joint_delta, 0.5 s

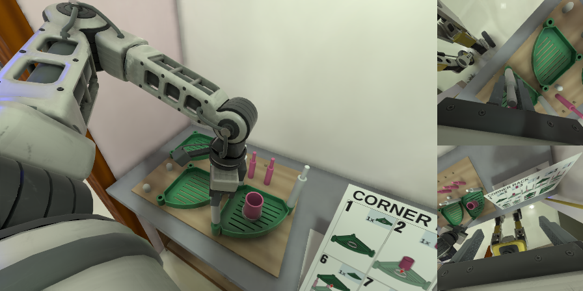R joints 150 22 -120 83 -36 97 -130, 389 -106 507, 0 0 -100, 0 -100 0, 110. L joints 117 53 -126 134 -83 78 24, 291 222 193, -11 13 -99, 76 65 0, 22. Torso joints 467. Base. Head 40 39. Camera 105 55 551, 59 50 -63, 64 -76 0

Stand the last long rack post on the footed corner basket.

R500501500503500498501500 L441516517504447498512479 T501 B500500500
